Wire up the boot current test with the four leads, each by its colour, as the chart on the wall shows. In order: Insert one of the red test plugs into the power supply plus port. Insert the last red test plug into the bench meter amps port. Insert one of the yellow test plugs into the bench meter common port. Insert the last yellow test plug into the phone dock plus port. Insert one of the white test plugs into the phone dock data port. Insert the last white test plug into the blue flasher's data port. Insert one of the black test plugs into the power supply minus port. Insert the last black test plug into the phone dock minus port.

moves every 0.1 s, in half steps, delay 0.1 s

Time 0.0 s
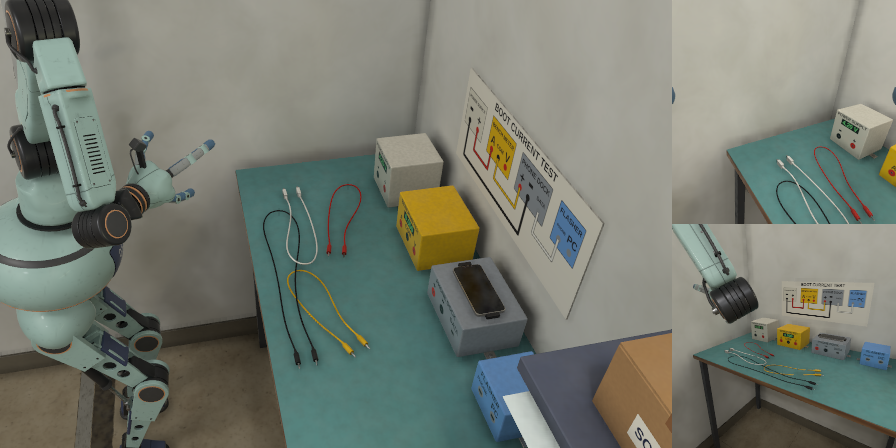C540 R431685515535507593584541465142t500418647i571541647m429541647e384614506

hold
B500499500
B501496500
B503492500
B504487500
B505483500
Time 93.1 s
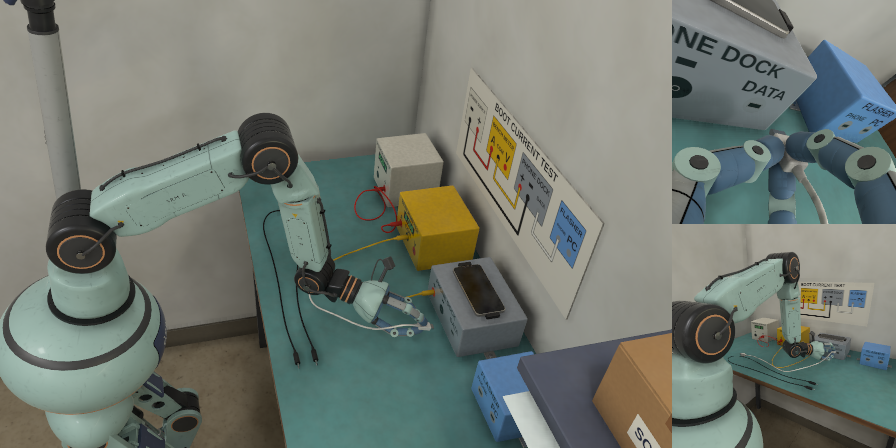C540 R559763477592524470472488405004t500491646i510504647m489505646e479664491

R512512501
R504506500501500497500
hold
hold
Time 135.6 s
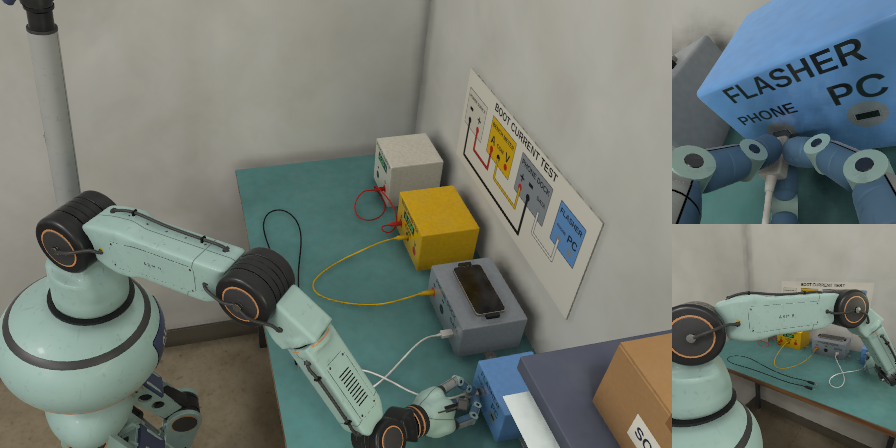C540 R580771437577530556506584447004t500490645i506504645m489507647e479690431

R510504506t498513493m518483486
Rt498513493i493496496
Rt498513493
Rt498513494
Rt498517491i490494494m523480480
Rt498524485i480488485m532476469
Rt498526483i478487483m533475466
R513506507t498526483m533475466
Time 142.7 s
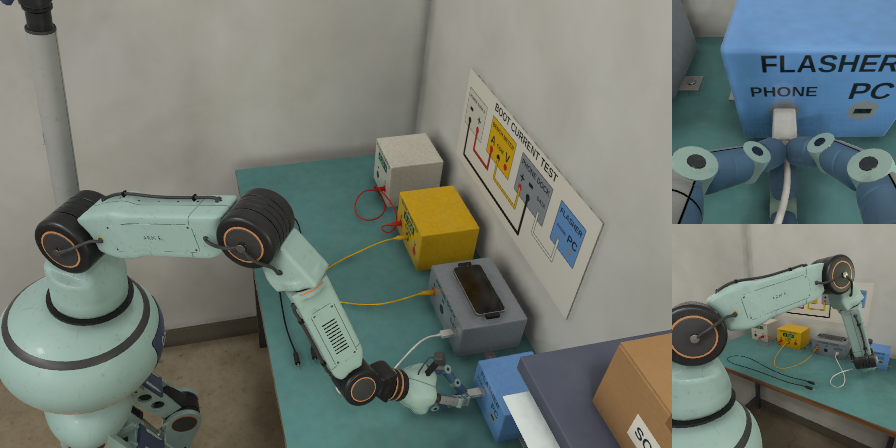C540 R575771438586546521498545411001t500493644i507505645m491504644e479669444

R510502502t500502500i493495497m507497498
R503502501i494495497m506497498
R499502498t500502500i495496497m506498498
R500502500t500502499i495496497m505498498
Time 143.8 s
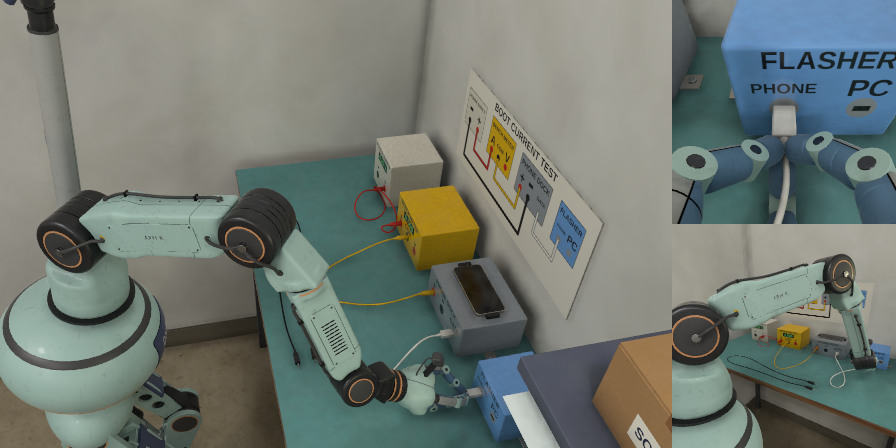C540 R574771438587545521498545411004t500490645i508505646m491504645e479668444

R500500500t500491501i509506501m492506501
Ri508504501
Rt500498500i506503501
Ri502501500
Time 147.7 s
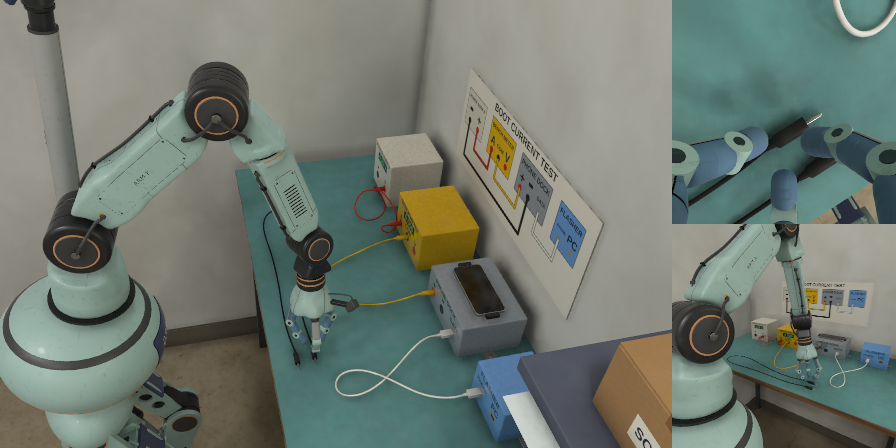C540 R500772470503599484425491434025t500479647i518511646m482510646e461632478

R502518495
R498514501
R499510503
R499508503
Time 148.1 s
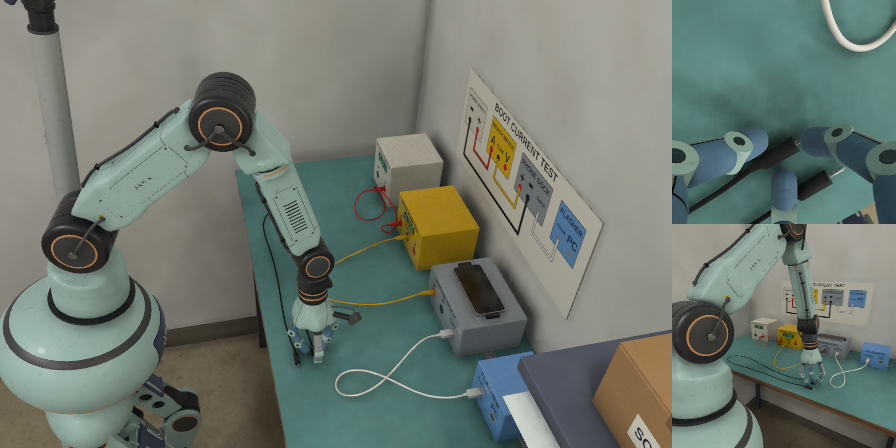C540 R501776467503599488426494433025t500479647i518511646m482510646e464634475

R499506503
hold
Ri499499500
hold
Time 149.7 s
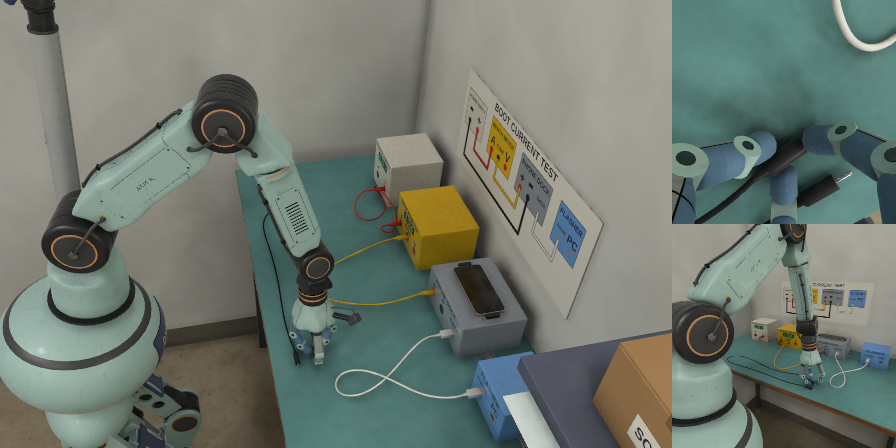C540 R501777468503599487426494433019t500485646i520511646m487508646e464635476

R501456515498492496500t500505498m507496497
R502444535494484492500
R505456567491478487500
R509472597490474485500
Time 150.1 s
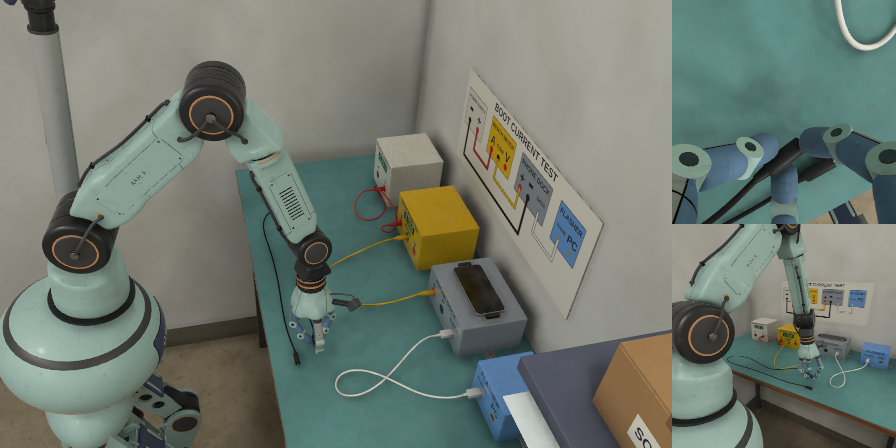C540 R501769472507599486430495429015t500487646i517510646m488507646e458629478

R510484607490472485500
R510492607490472485500i499500500m504496498
R510494607492472484500m504494497
R508496608492472484500i501501500
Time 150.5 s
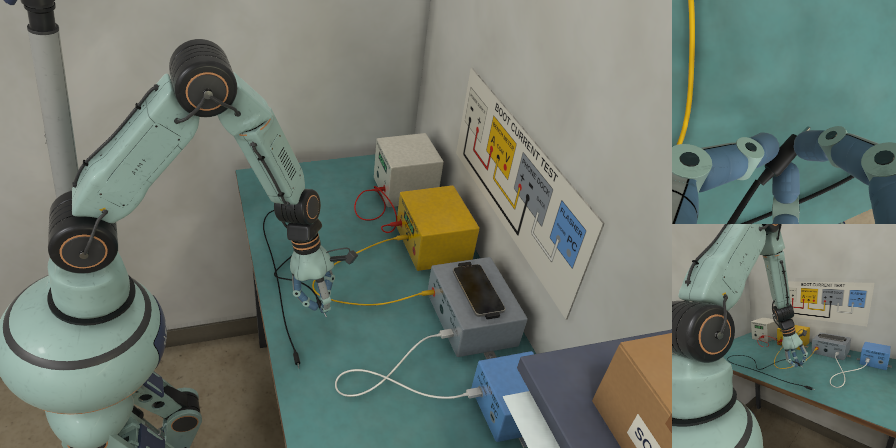C540 R504764494522596481446496416012t500487646i514508645m489508646e453627492

R509498610490472485500
R511498609490472485500m503494497
R510500607492472484500t500503499i502501501m502495498
R510500607492472484500m503494498
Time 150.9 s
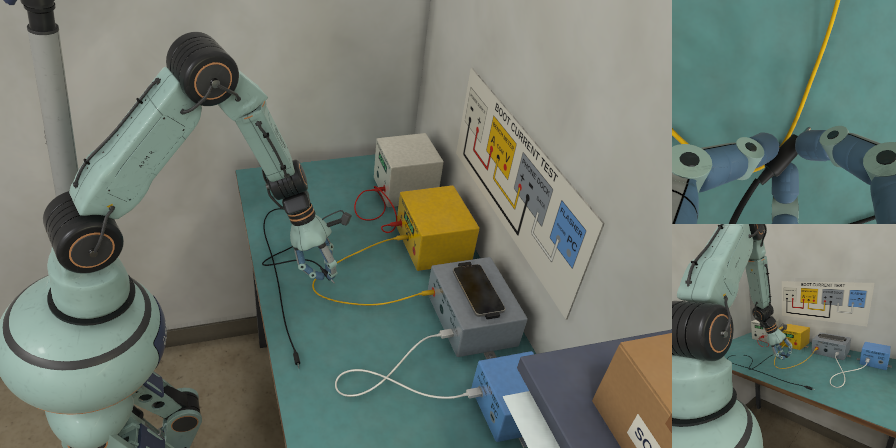C540 R506763518537591480464494407013t500487646i515509645m489508646e450630505

R510500607492472484500i499499500m503496498
R510500607490470485500t500503499
R511502606490470485500t500502499i499499500m502497499
R511502606492472484500i501500500
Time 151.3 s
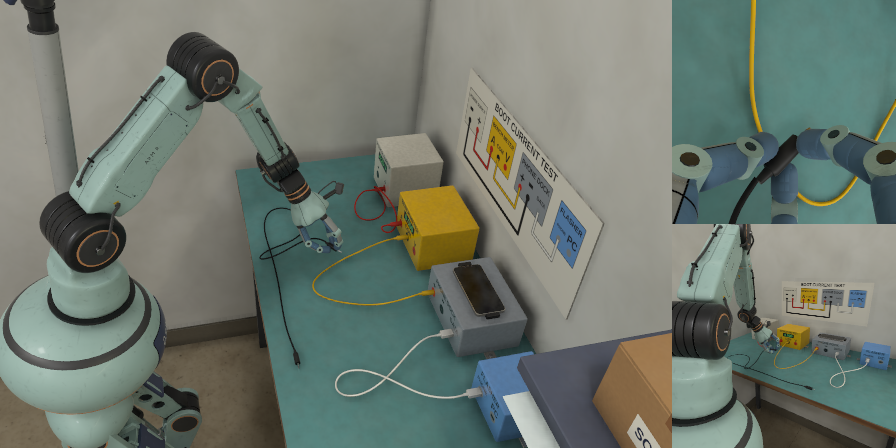C540 R509763542552584483485490402014t500487646i515509645m488507646e447636518

R511502609492472484500t500503498i499499499m503496498
R510502607492472484500i499500500
R511502606491470482500t500504498i498499499m504495497
R513502605491470482500
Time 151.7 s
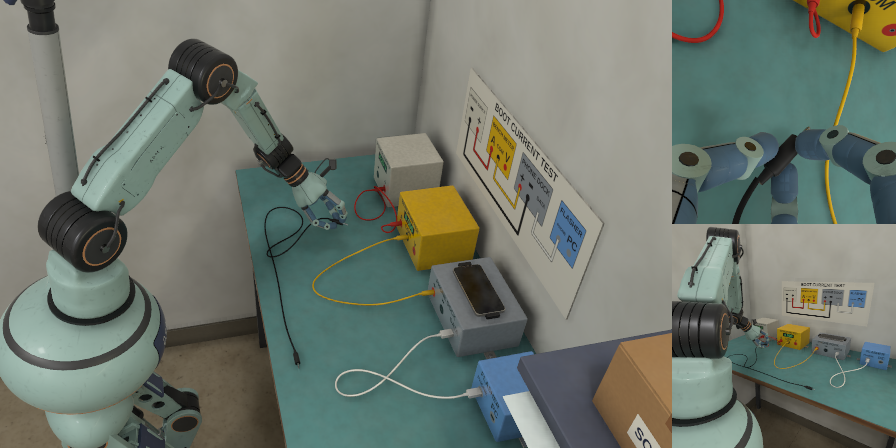C540 R512763566564576490504484401013t500487646i515509645m488507646e445645530

R513504605492470484500t500505499i497498499m505494497
R514504607490472485500t500505498i497498499
R516506606490472485500
R518506605492470484500m506494497
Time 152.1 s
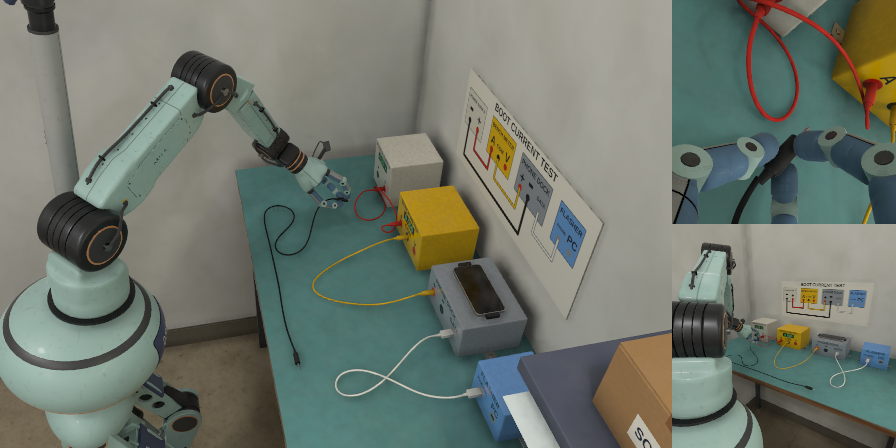C540 R515764590574567499523474406012t500487646i514508645m488507646e442656540

R521508604492470484500
R524512600492470484500
R535522581492472484500
R541528558493476486500
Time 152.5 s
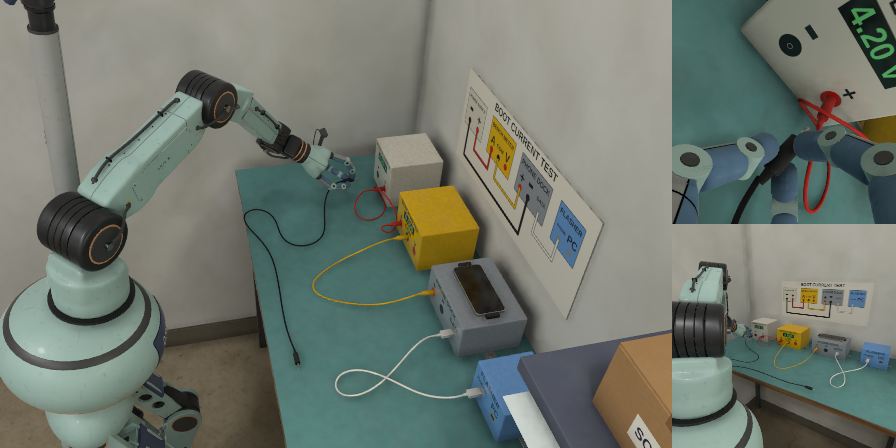C540 R519765613580559511538464415012t500487646i514508645m488507646e441671548

R538526530495484491500
R529520512500490496500
R517510503501496497500t500504499i499499500m504494497
Rt500503499i501500500m503495497
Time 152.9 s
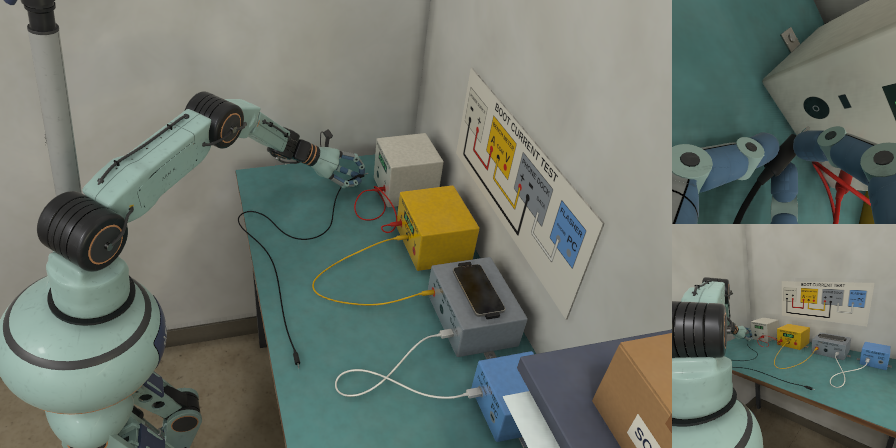C540 R526770622582553519546458422012t500487646i514508645m488507646e443684550

hold
hold
R509502500t500504498i498499499m505495497
R519504502i499500500m504496498
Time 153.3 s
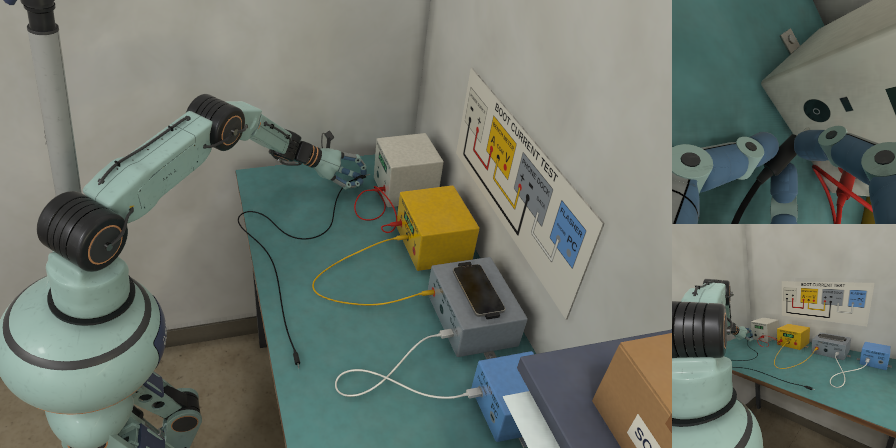C540 R527771622583553520546458422013t500487646i515508645m488507646e443684549

R524506503t500503499i500500501
R522506504t500504498i499500500m505495497
R517502503i498499499m506494496
R513500503i499499499m505495497
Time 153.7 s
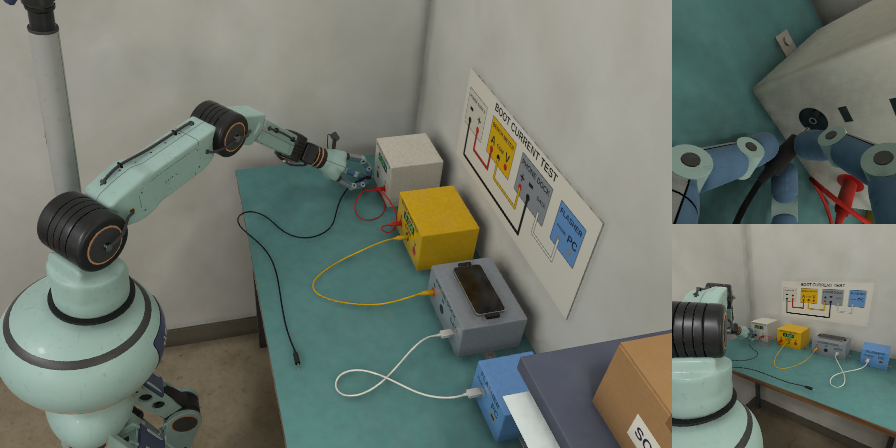C540 R532772623583553520546458422013t500487646i514508645m488507646e445689549

R508498503i498499499m506494497
R505494502t500505498m506494496
R504490500
R504490500i498499499
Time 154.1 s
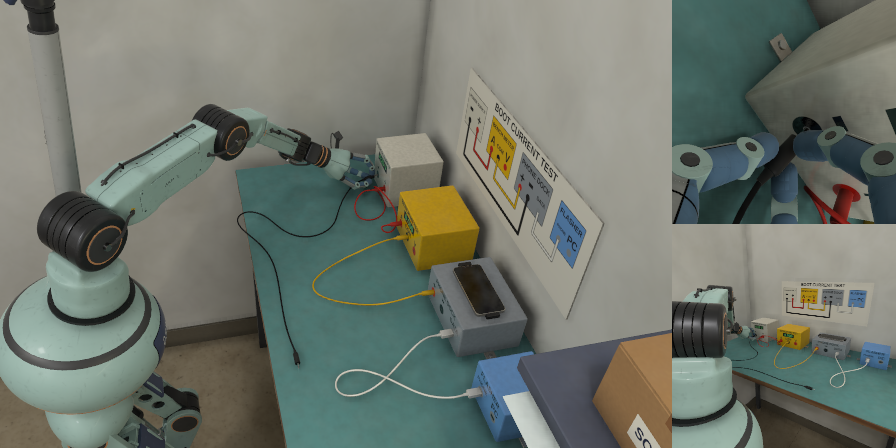C540 R534771623583553520546458422012t500487646i514508645m488507646e445690549

R504492500t500506497i497498498m507494496
Rt500506497i496498498m507494496
Rt500507497i495497498m508494496
Ri496498498
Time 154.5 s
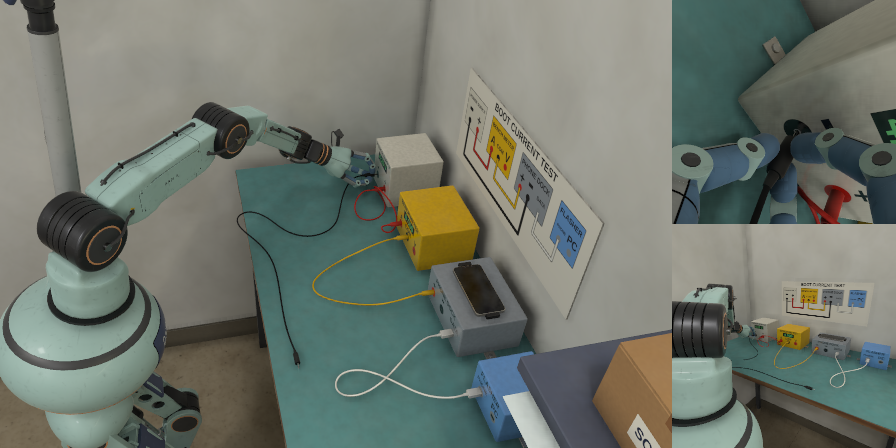C540 R534770623583553520546458422009t500488646i512507644m489506645e445689549

Rt499508496i495496497m509493495
Rt499511494i491494494m513491492
R501502502i490494494
hold
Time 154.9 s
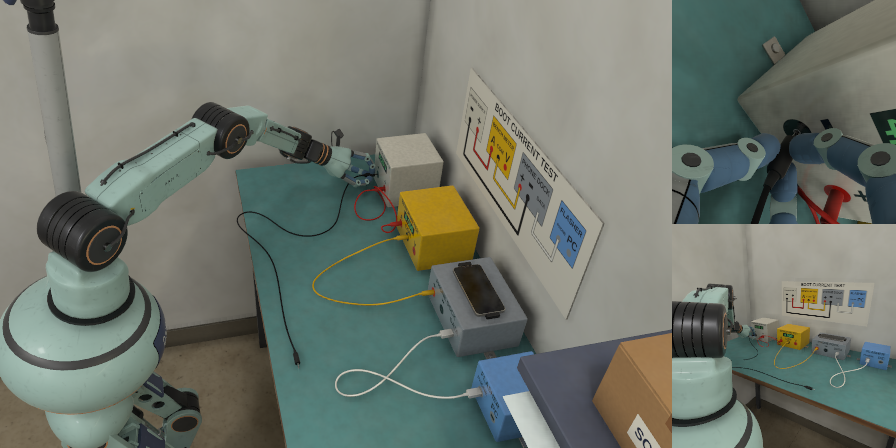C540 R534770623583553520546458422008t500488645i511506643m490506645e445689549

R503502501
R504502500
R505502502
R508502503
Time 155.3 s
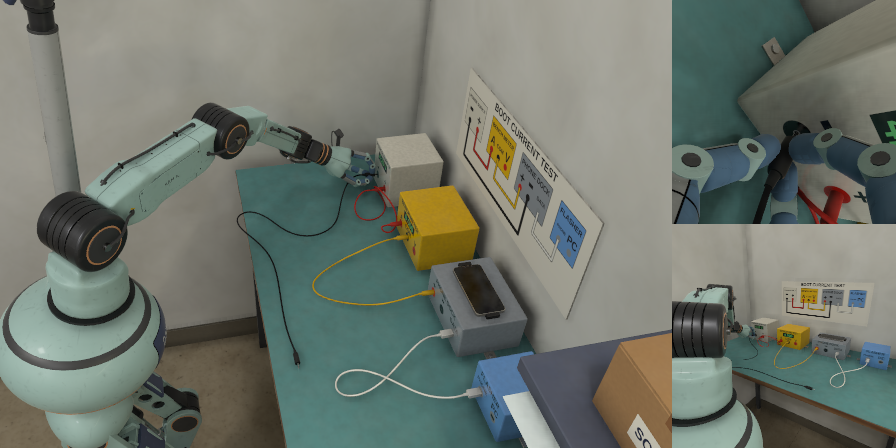C540 R534770624583553520546458422007t500489645i511506643m490506645e445689549

R513502503
R514502502
R513502503
hold
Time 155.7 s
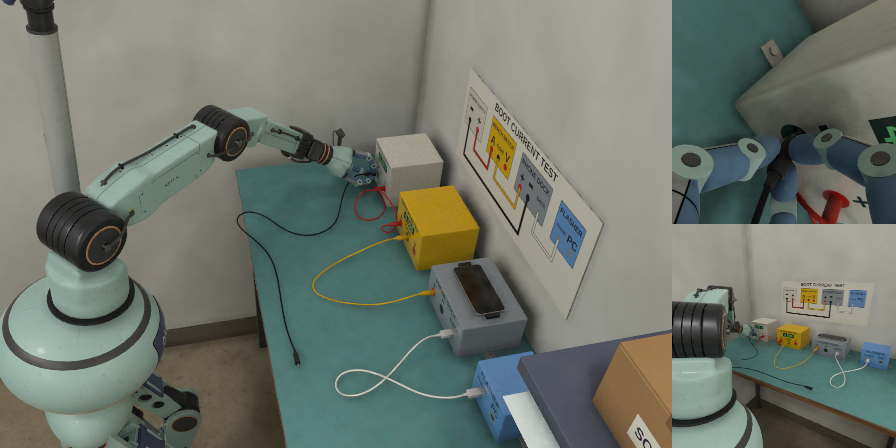C540 R535770624583553520546457422007t500489645i511506643m490505645e446691548

hold
R504504500t500509496i494495497m510494495
R502504499t500503499i498498499m503498499
R502502499t500499500i501501500m499500500
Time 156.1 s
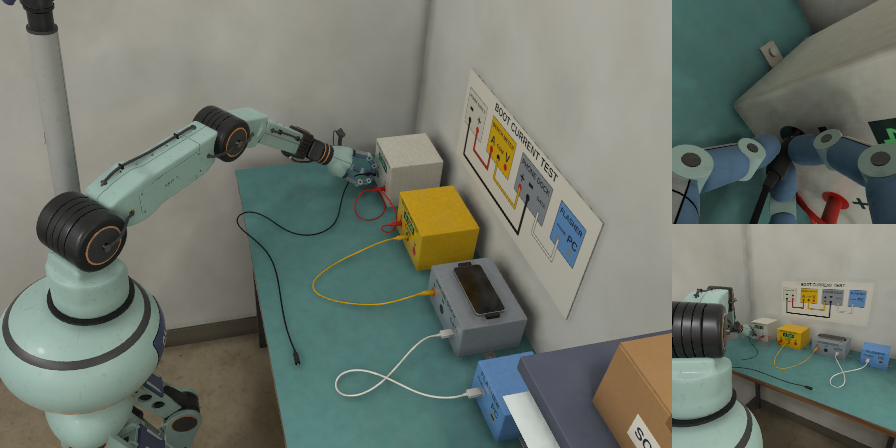C540 R535770624583553520546457422007t500488645i511506643m490505645e446691548

Rt500497500i502502500m497501500
Rt500496499i503502500m497502499
R500498500i503502500
R497498499500500496500t500497500i501501500m497502500
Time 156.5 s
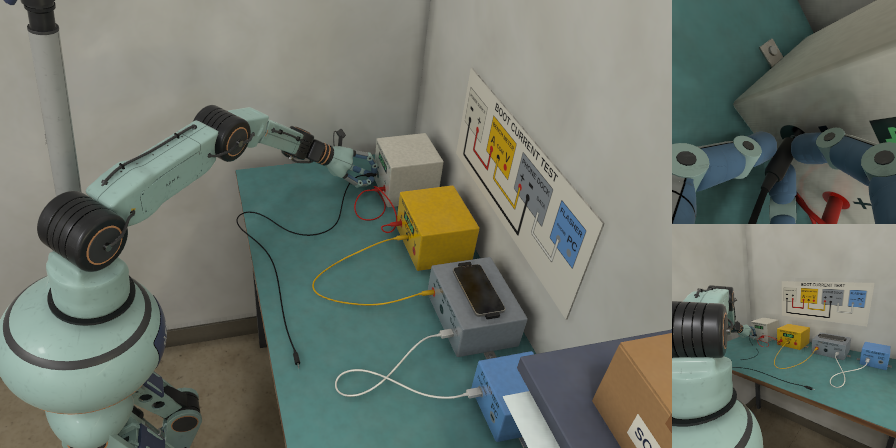C540 R536770624583553520546458422013t500485646i513507643m487506645e446691548

R497500499504500489500t500497501i499500501
R497504499504500482500i500500502m498501501
R495504498505500475500t500498501i502501503m498502502
R493504499506500472500t500498500i503502502m498502501
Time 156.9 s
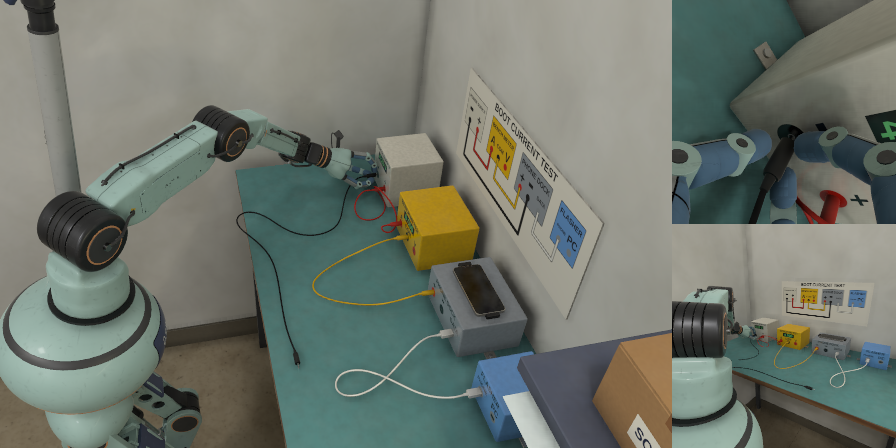C540 R535770624586546521542455421018t500482646i514508644m485508645e445692549

R495504498506500472500
R497504499504500478500t500499500i502501501m499501500
R497504499503500485500
R497502499503500492500
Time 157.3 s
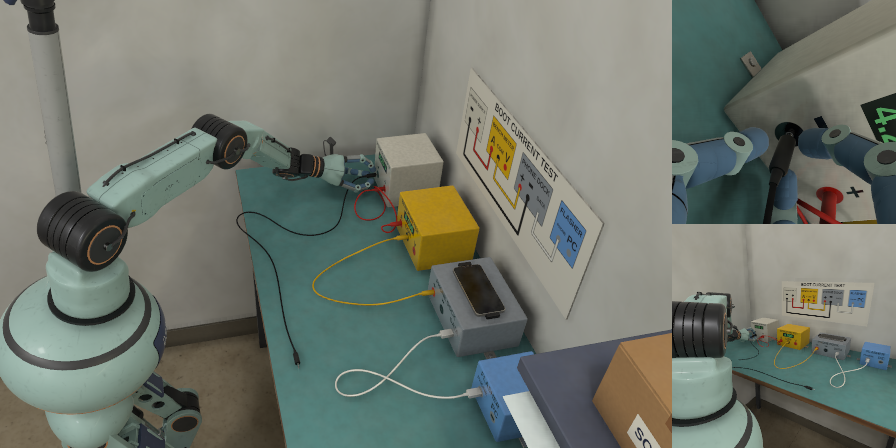C540 R534770624593528523534452419023t500480646i517510646m483510646e443698550

Ri501500500
hold
hold
R500502500t500504500i496498500m503498500
R500504500
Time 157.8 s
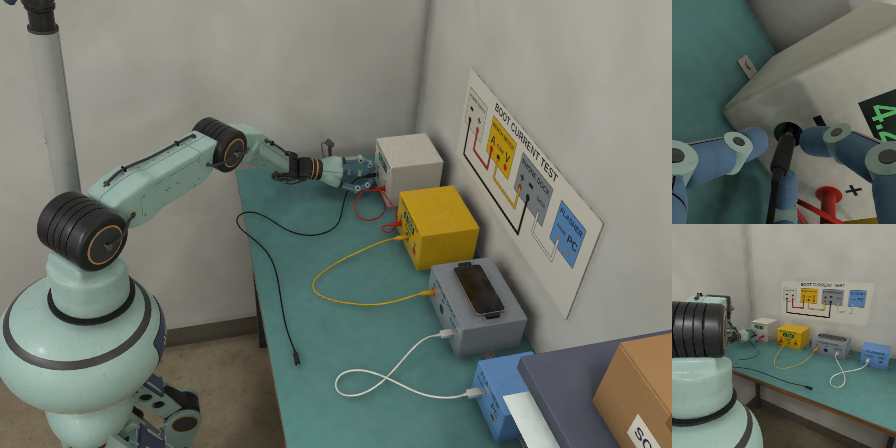C540 R534770624594524523532451419024t500480646i518510646m483510646e443699550

Rt500504500i496498500m503498500
Rt500504500i496498500m504498500
Rt500504500i496498500m504498500
Rt500504500i496497500m504498500
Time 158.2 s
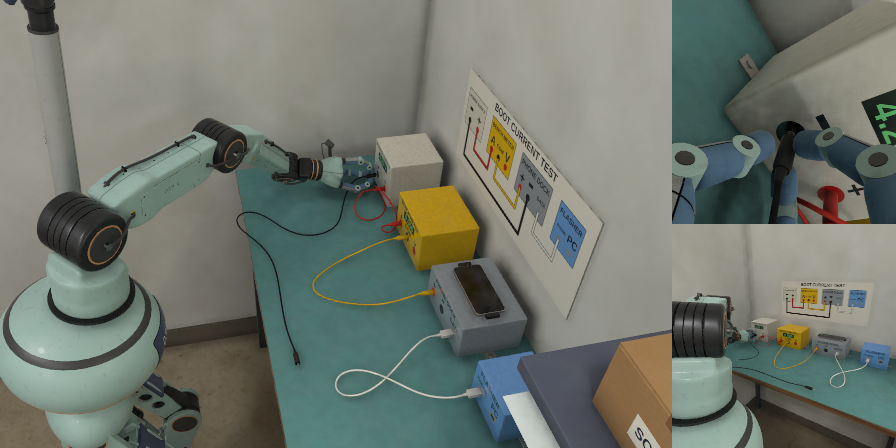C540 R534771624594524523532451419014t500485646i513508647m487508646e443700550

Rt500504500i496497500m504498500
Rt500504500i499500500m499500500
R504500503t500505498i492496496m507496496
R508500503t500514492i480489487m519489488
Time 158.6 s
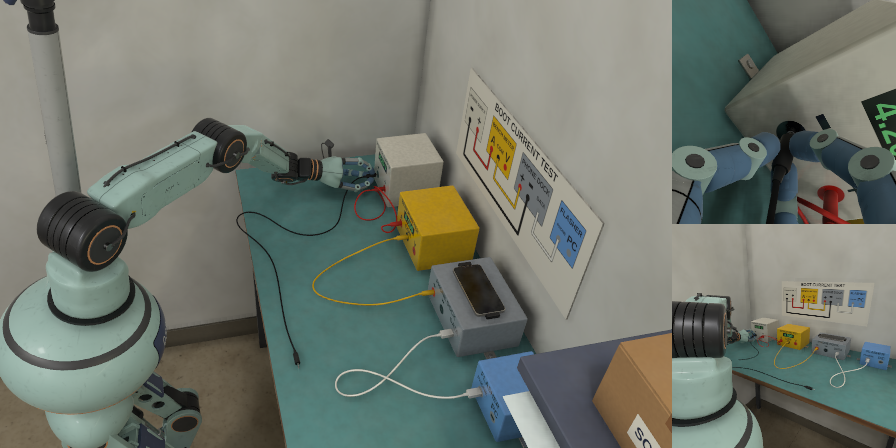C540 R534770624594524523532451419009t500489647i511507647m488507647e443700550

R513500503t500522486i472483478m529483479
R518500504t500523485i471482476m530483477
R522500504
R524502503
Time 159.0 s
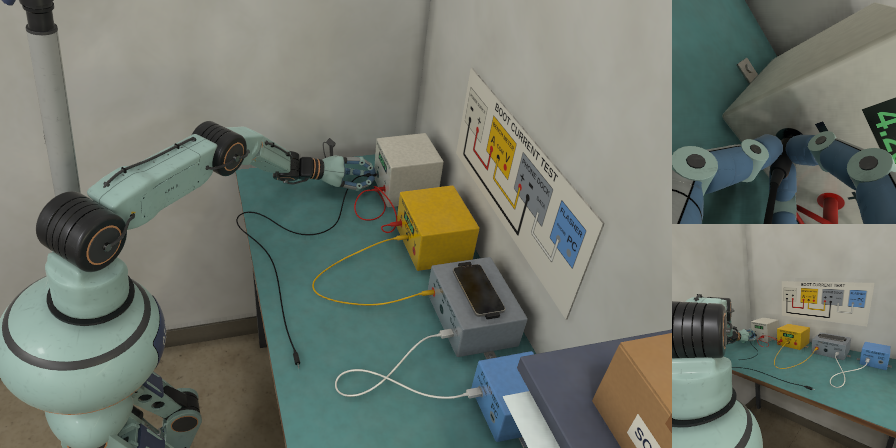C540 R535770625594524523532451419005t500490646i508506645m489505646e443702550

R526502503i472483478
R521502503
hold
R520502503
hold
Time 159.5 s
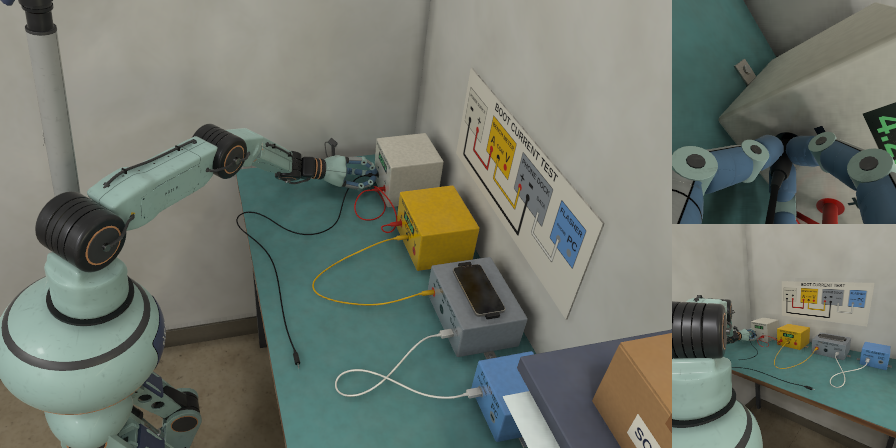C540 R536770625594524523532451419005t500491645i508506645m489505646e443703550

hold
R513502500
R508502498
R502502499
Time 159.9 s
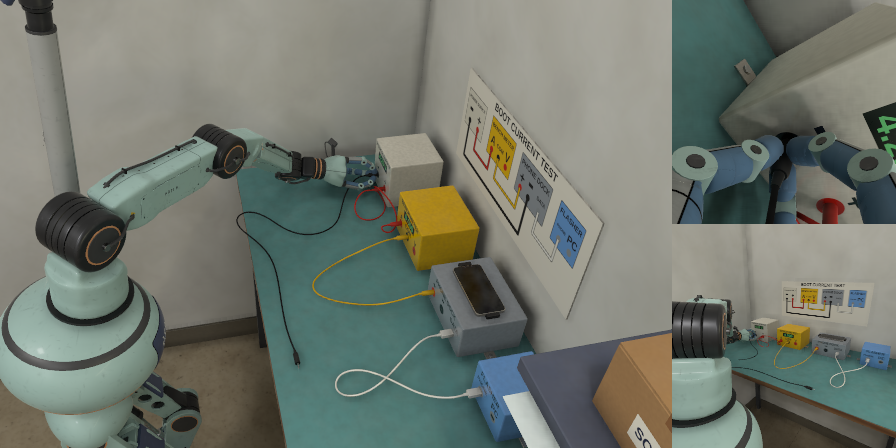C540 R536770625594524523532451419005t500490645i508506645m489505646e443703550

R498502496
R498502496
Rt500520488i474484480m527485480
Rt500521487i473483478m528484479
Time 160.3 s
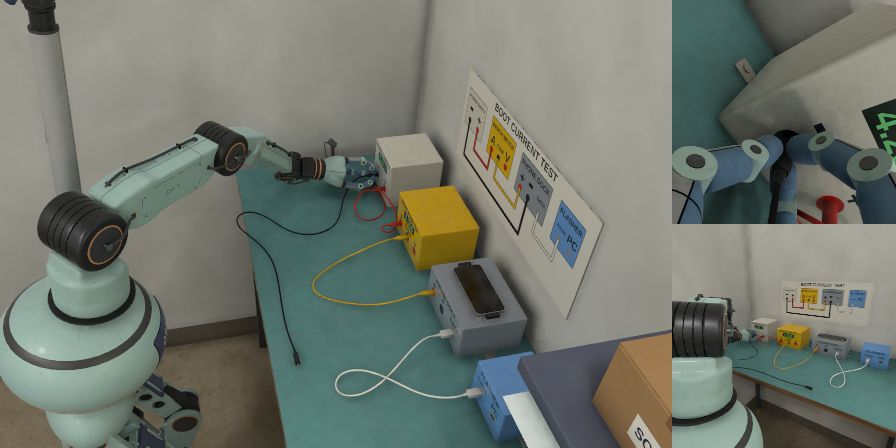C540 R536770624594524523532451419005t500490645i509506646m490506646e443702550

Rt500522486i471483477m529484477
Ri472483477m529484478
R500502500t500515491i479488485m521488485
Rt500501497i495497495m506497495
R500500500t500491500i507504500m494504500
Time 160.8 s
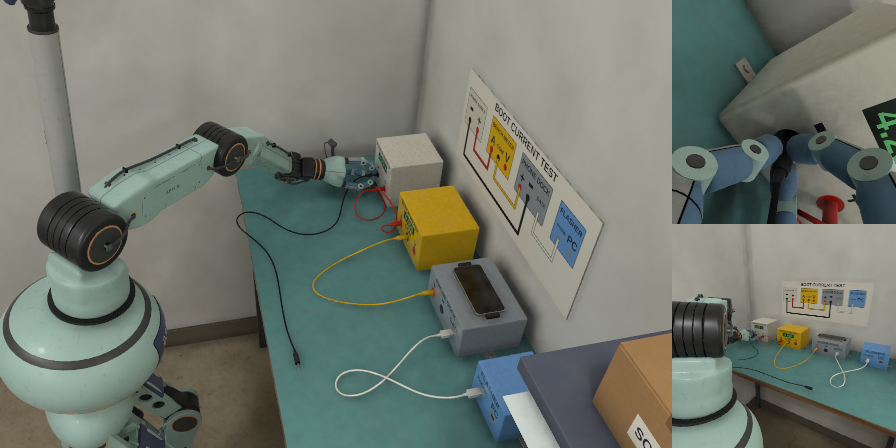C540 R536770624594524523532451419006t500490646i509506646m489506646e443702550

Rt500490501i509505501m492505501
R500500500t500490502i509505502m492505502
Rt500496501i505503501m496503501
Ri501501500m499501500
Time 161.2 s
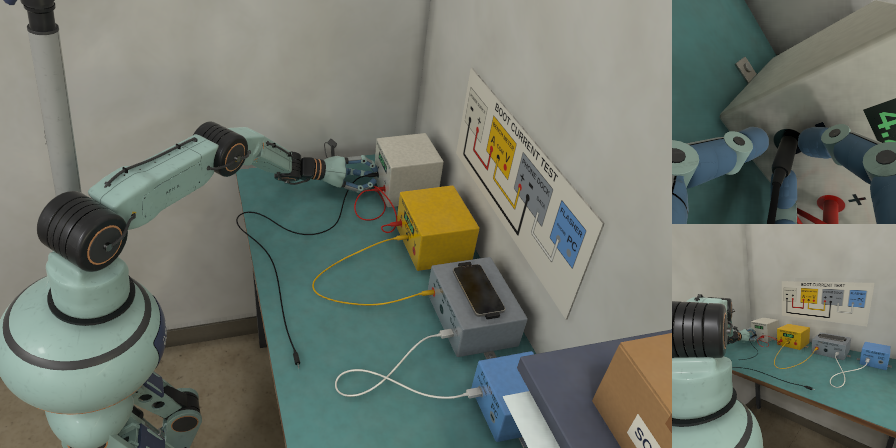C540 R536770624594524523532451419025t500479647i518510647m482510647e443702550

Rt500501500
R498500501
R487498497
R474492493
R457472486502506504500
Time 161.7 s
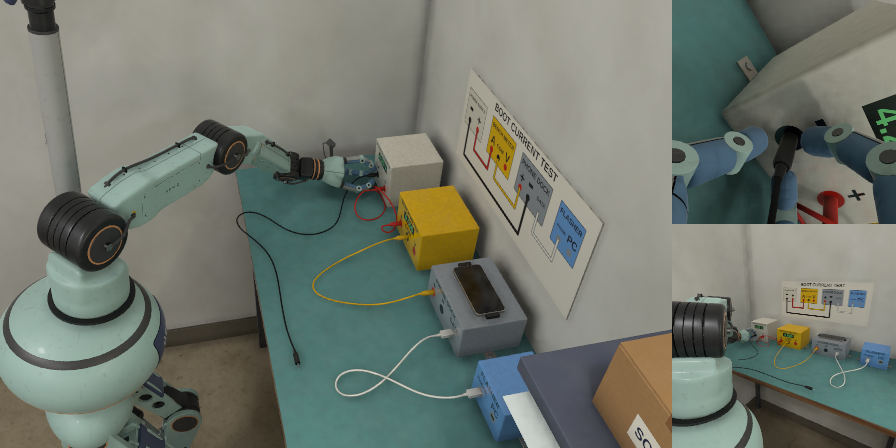C540 R534770624594524523532451419026t500479647i518511647m482511647e443701550

R447454475504510507500
R450458447508518512500
R460472417511526517500
R466484403511530521500
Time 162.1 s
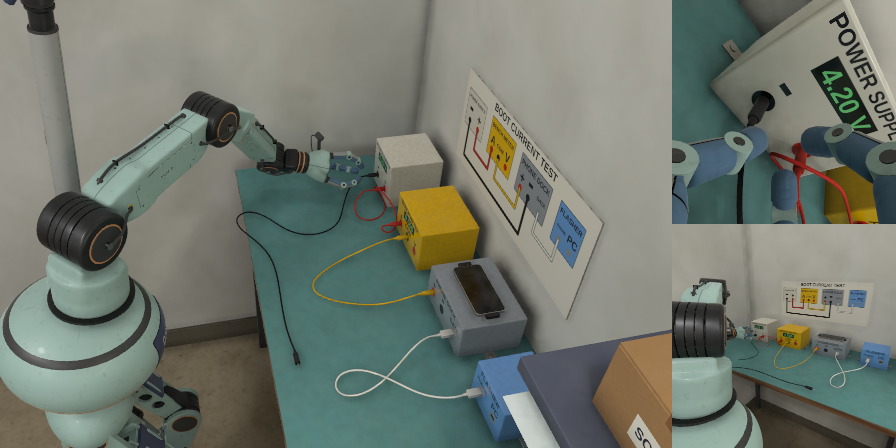C540 R524763615594530515527457414026t500479647i518511647m482511647e440683551

R470490396511530521500
R473494395510530520500
R475496394510530520500
R476498396511530521500
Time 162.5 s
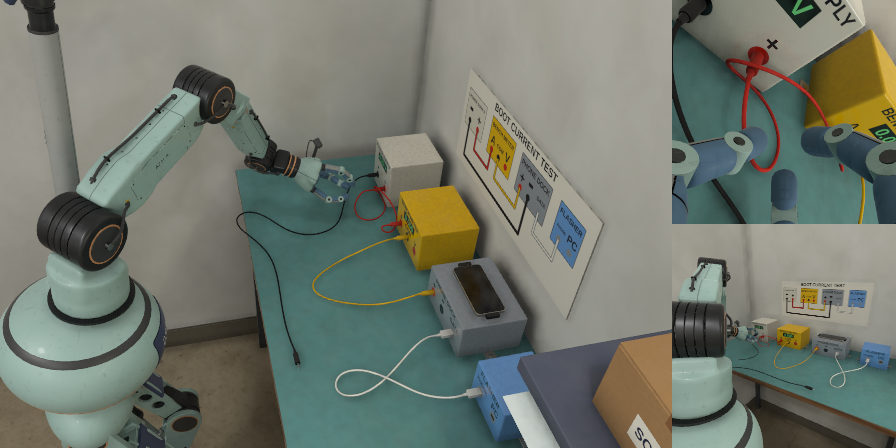C540 R517761592590543499514468406026t500479647i518511647m482511647e440666546

R475500394513530520500
R474500392513532520500
R476500396511530521500
R478500395510530520500
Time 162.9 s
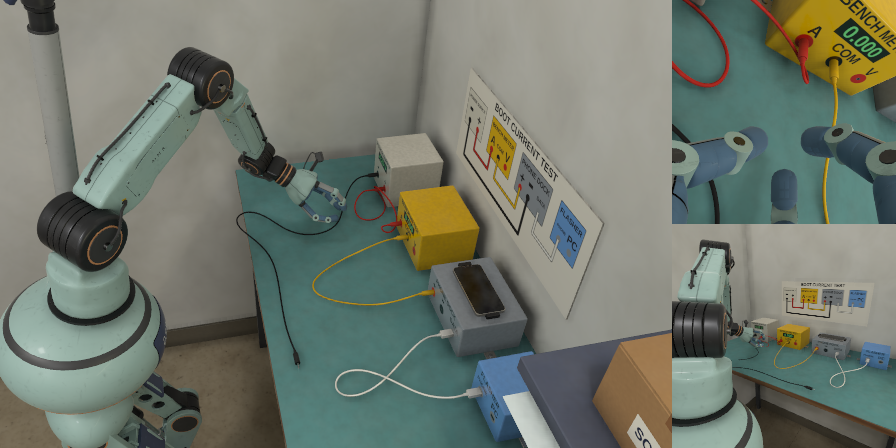C540 R511761568581557485497478402026t500479647i518511647m482511647e441652539

R477500393510530520500
R476502391511530521500
R478502395511530521500
R479502392511530521500
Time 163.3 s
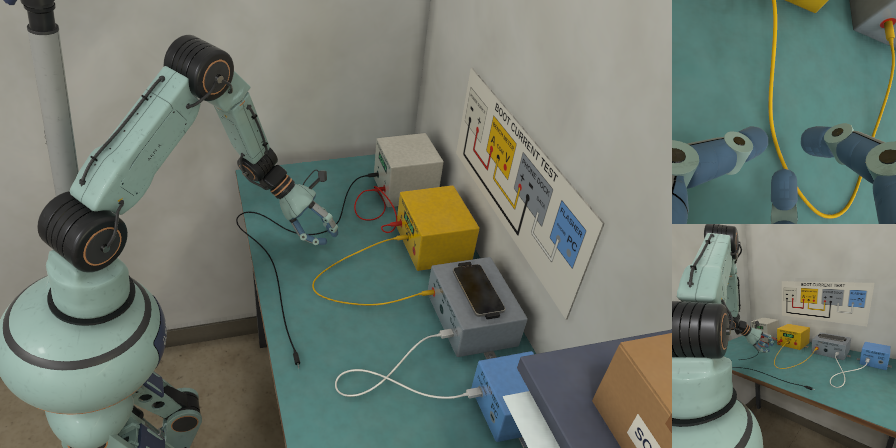C540 R506761545567569475480485403026t500479647i518511647m482511647e443641528

R479502392513530520500
R478504395513530520500
R478504395510528520500
R478502395510528520500
